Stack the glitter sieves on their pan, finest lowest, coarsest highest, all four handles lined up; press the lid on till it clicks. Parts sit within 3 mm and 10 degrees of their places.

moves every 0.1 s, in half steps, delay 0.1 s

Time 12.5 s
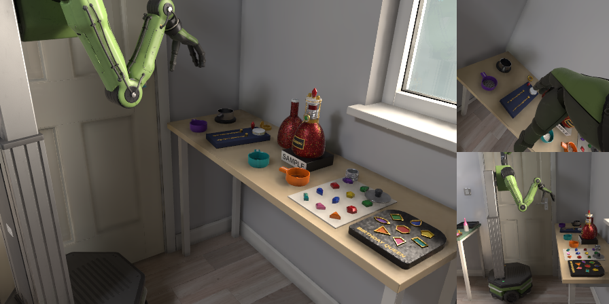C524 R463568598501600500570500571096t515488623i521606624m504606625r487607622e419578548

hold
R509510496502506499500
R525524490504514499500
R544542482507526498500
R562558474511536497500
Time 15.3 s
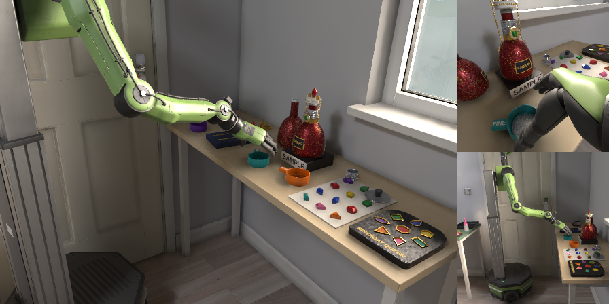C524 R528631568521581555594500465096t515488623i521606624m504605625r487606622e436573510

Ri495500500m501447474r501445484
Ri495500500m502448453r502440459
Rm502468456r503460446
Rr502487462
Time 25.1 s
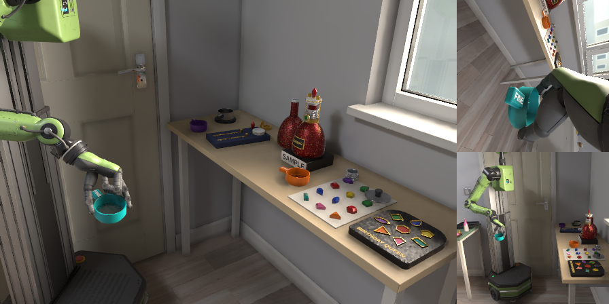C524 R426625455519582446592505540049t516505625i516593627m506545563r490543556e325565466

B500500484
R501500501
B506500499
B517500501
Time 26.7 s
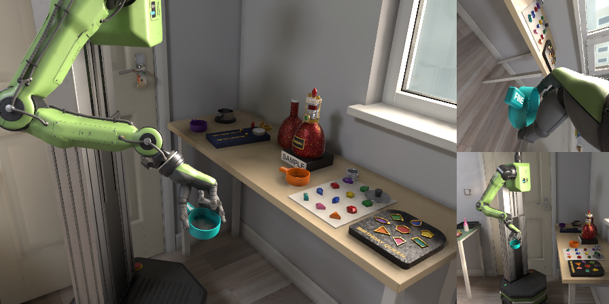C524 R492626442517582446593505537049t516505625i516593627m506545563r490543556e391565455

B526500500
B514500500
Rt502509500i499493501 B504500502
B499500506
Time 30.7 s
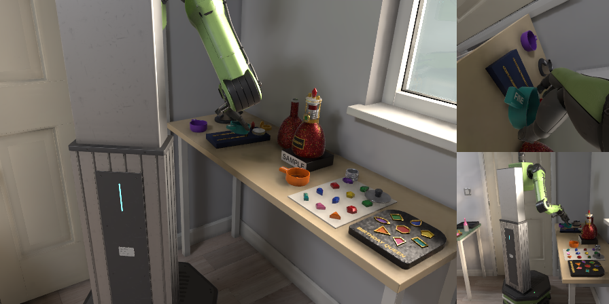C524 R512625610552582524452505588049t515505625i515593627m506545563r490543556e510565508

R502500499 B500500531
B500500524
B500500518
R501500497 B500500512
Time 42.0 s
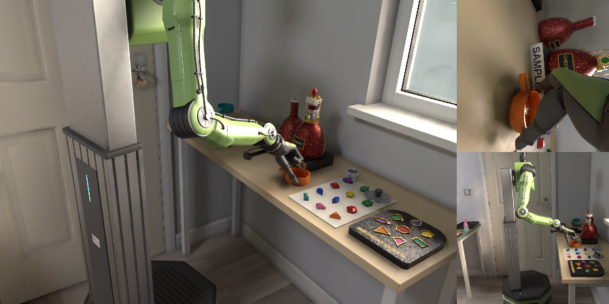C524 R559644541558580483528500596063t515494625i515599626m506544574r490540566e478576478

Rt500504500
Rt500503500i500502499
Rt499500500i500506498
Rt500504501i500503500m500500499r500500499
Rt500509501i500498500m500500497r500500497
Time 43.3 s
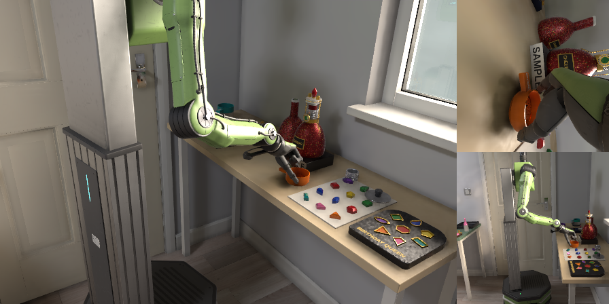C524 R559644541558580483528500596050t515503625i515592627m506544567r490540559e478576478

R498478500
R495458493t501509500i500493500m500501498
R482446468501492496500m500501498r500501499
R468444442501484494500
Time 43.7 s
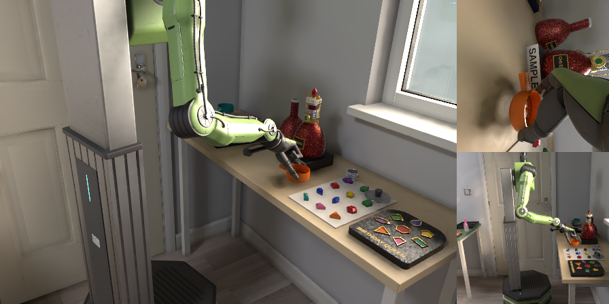C524 R559639540558579483528500596050t515504625i515592627m506544564r490541557e478574475

R460452432503478497500t500510500i500491500r500502499
R463462437502476500500
R472474451500480502500
R482484468499484504500
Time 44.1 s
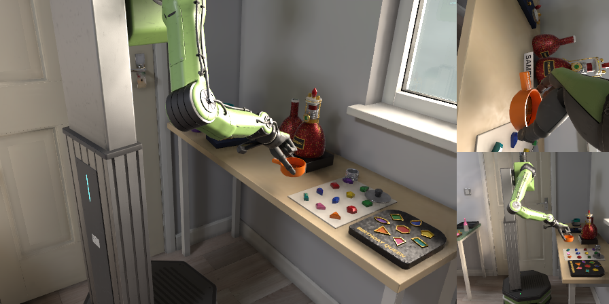C524 R550628526562578494512498599049t515504625i515592626m506545563r490543556e483555450

R491492484
hold
R498500498498500500500
hold
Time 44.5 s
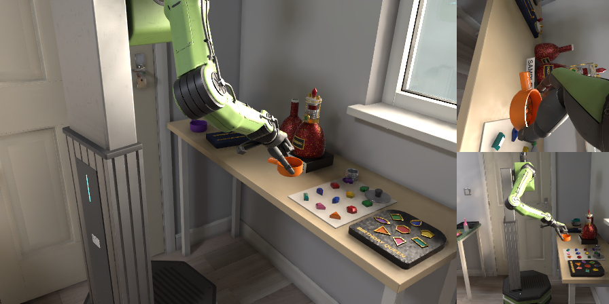C524 R549627523561579497507499600049t515505625i515592626m506545563r490543556e485551447

R500500500
Rt500510500i501490501 B500500503
B500500508
B500500516
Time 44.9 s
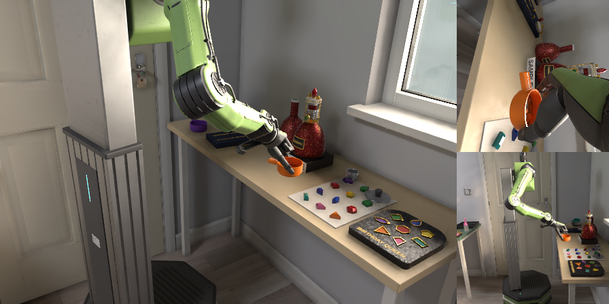C524 R549627523561579497506499600049t515505625i515592626m506545563r490543556e486551448

B500500522
B500500529
R499500502 B500500534
B500500540
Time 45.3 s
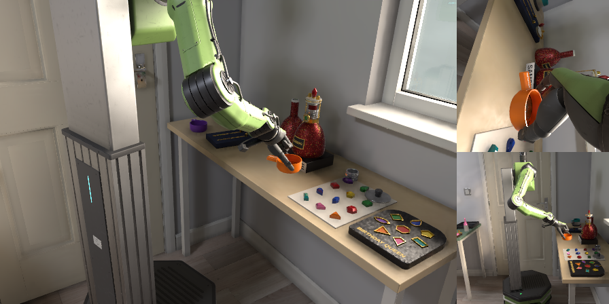C524 R549627532561579501499499600049t515505625i516592626m506545563r490543556e492551453

B500500546
R499498502 B500500551
B500500556
B500500561
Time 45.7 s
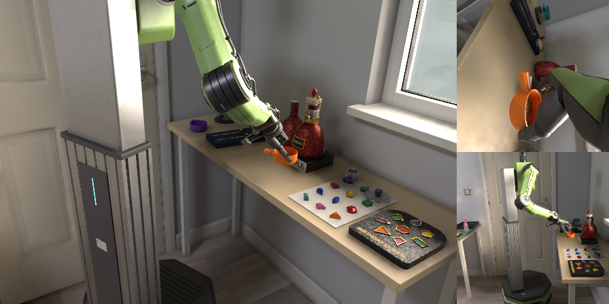C524 R547627549561579510485499599049t515505625i516592626m506545563r490543556e503551463

B500500565
B500500569
B500500573
B500500576
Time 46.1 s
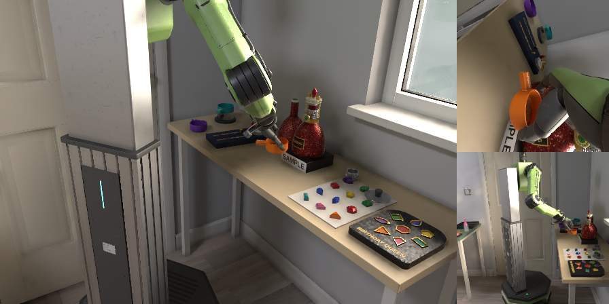C524 R542627572557579521466499594049t515505625i516592626m506545563r490543556e516551479

B500500579
B500500582
B500500583
B500500585
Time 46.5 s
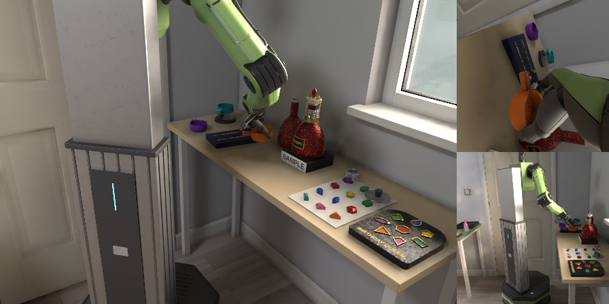C524 R529627597551579534444500583049t515505625i516592626m506545563r490543556e526551502

B500500586
B500500587
B500500586
B500500586
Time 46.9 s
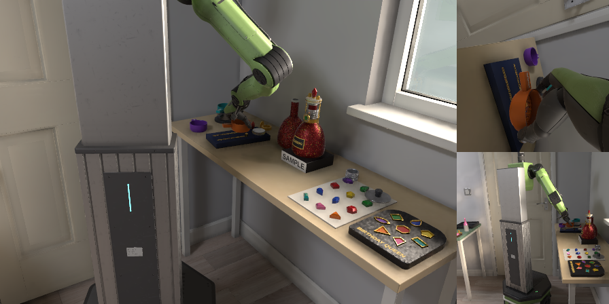C524 R509627620540579546425500566049t515505625i516592626m506545563r490543556e530551527

B500500585
B500500584
B500500582
B500500579
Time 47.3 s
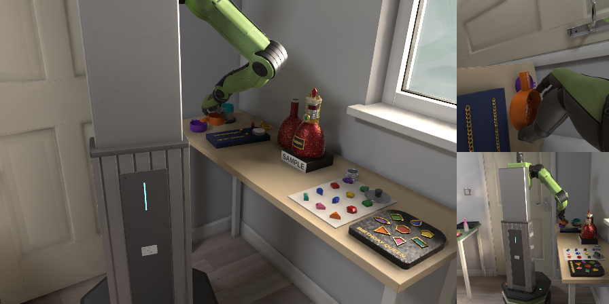C524 R484627637527579555411500545049t515505625i516592626m506545563r490543556e528551552

B500500576
B500500573
B500500570
B500500565
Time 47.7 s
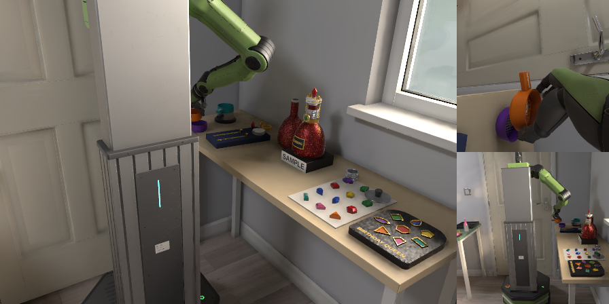C524 R459627647514579560403500524049t515505625i516592626m506545563r490543556e521551573

B500500560
B500500556
B500500551
B500500546
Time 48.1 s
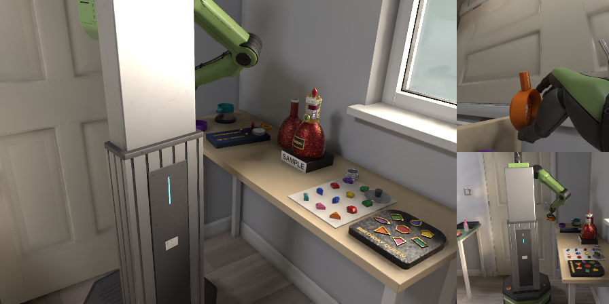C524 R440627650505579561400500508049t515505625i516592626m506545563r490543556e515551585

B500500540
Rt502510500i500490501 B500500534
B500500528
B500500522
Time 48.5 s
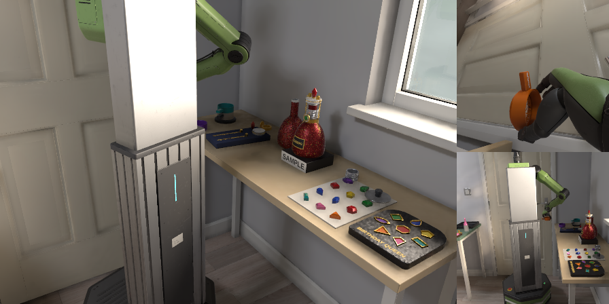C524 R424627650496579561400500495049t516505625i515593626m506545563r490543556e506551597

R502500501 B500500515
B500500509
Rt499510500i500489501
hold
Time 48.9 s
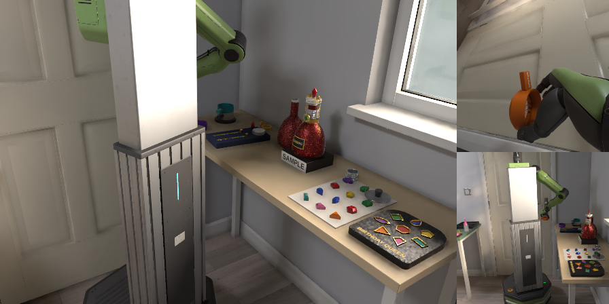C524 R419627650494579561400500491049t516505625i515593626m506545563r490543556e504551599

hold
R519500516500494500500
R543502534498486499500
R565504553496478499500
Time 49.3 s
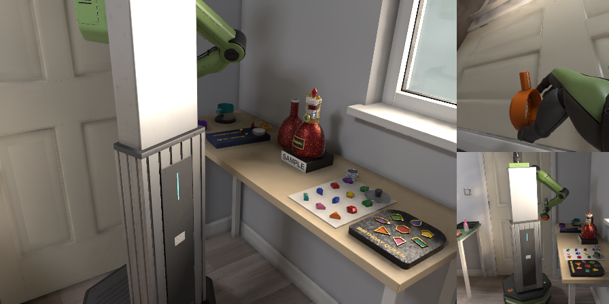C524 R422627652492579561401500487049t516505625i515593626m506545563r490543556e506545605

R579504566496474499500
R588500571494472498500
R593494571494474498500
R594488567496478499500
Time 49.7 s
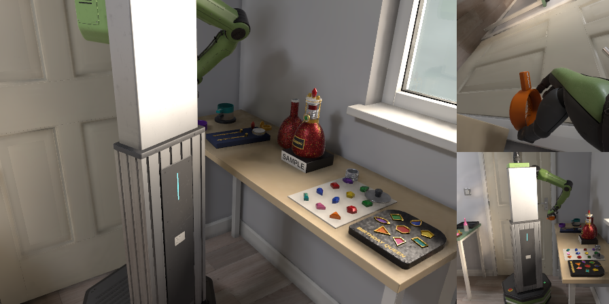C524 R439627666482581555405500469049t516505625i515592626m506545563r490543556e506529622

R593482564497484501500
R595478559497490501500
R597474555498494499500
R598472551500500500500
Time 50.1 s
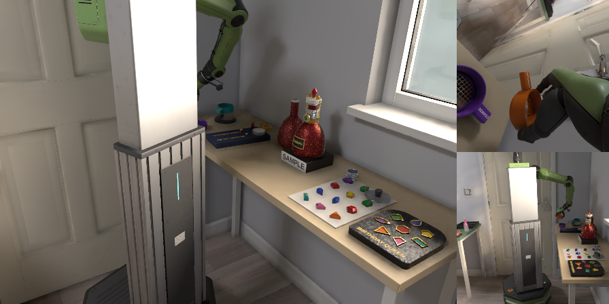C524 R459623679476583550409499458049t516505625i515592626m506545563r490543556e504523628

R600474546502506501500
R602480540504514501500
R603490534504522500500
R596506525509528499500t499510500i501489501
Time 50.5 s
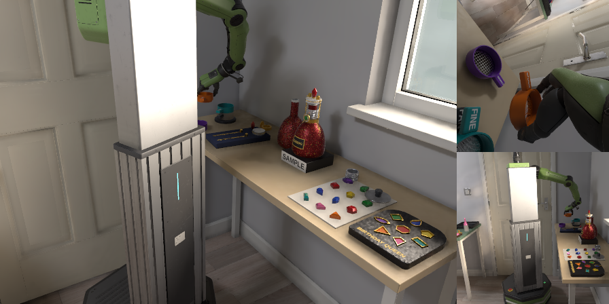C524 R481618689478582553407498464049t516505625i515592626m506545563r490543556e504526627

R584518516511530500500
R563522510509526499500
R543520506507520498500
R522512504505512498500
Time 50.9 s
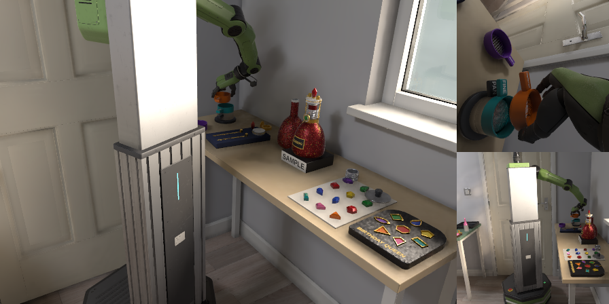C524 R498621692490579561401500483049t515505625i516592626m506545563r490543556e503534622

hold
R500500500
hold
hold
R499506497502502501500
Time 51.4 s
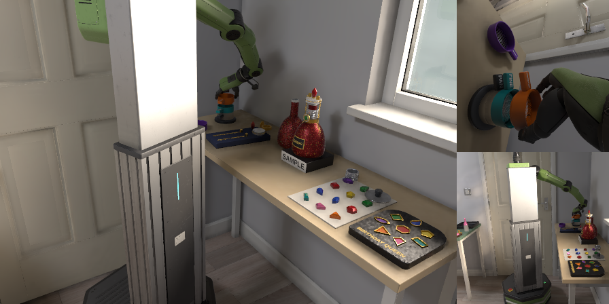C524 R500622693492578562401501486049t515505625i516592626m506545563r490543556e503535622

R498514495503506503500
R497518497501508503500
R498518499500508500500
R497514501500508500500
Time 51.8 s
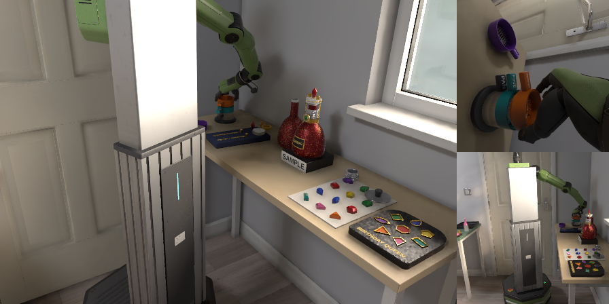C524 R500626692494577563400500491049t515505625i516592626m506545563r490543556e502538620

R499512502500508500500
R499508502
R500502500500502500500
hold
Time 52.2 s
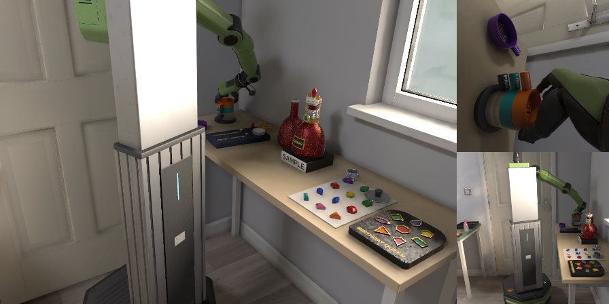C524 R500627692497577564400500495049t514505625i516592626m506545563r490543556e501539620

hold
hold
Rt502510500
hold
hold
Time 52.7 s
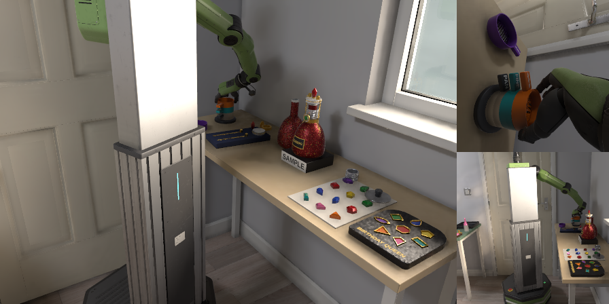C524 R500627692497577564400500495049t515505625i516592626m506545563r490543556e501539620

hold
R498502499t500505500i500495500
R498504499500502500500t499500500i500500501
Rt500499500i500502500
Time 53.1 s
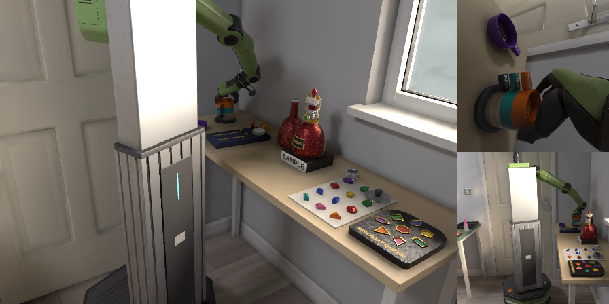C524 R499628692497577564400500495050t515504624i515593626m506545563r490543556e501540620

Rt500497500i500503500
R500500500t501496500i500503500
R500496500500498500500t500491500i500506499m500499503r500499502
R502478501502488501500m500500506r500498506
R503458499500480500500i500502500m500500506r500498507
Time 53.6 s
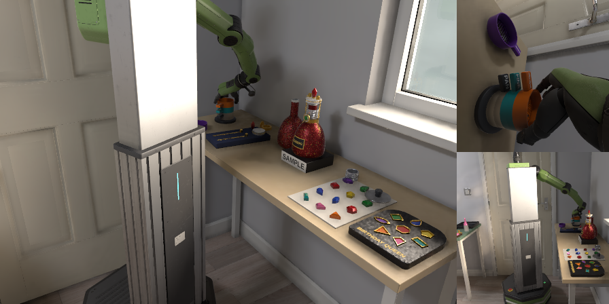C524 R499627692496577564400500494060t515497625i515599626m506544564r490543557e502539620

R504450489482484502500m500500506r500498507
R502454477463494502500m500499505r500499505
R497472469451508500500m500499505
R489490463447520498500
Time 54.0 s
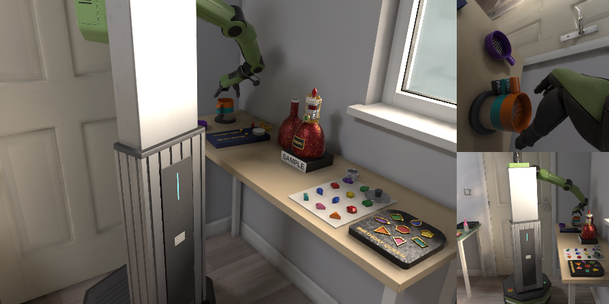C524 R500618689490587549401497486063t515493624i515598626m506544572r490540565e505527625

R478506463449530499500
R471514465451538498500
R461524468457542496500
R452530470462546494500
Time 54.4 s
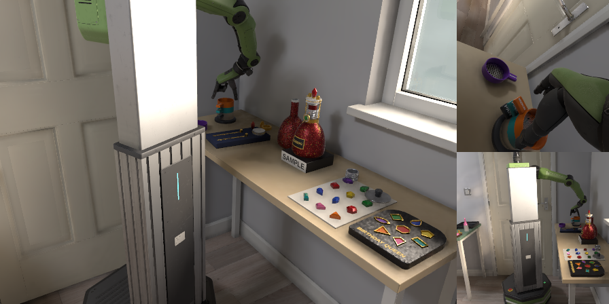C524 R496620680499599515401498512062t515493624i515598626m506543574r490540566e505520628

R441534475469552490500
R435536481477554489500
R449528487488544491500
R476512495496522494500
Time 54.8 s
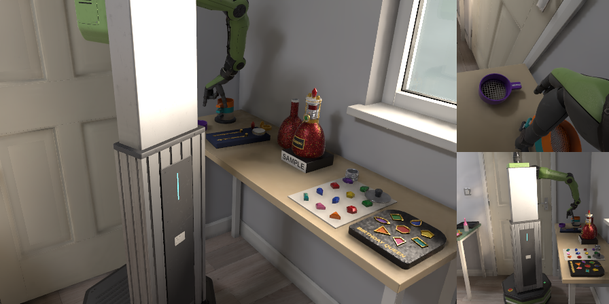C524 R485627674507600494410509543062t515493624i515598626m506543574r490540566e504517630

R496502500
hold
hold
hold
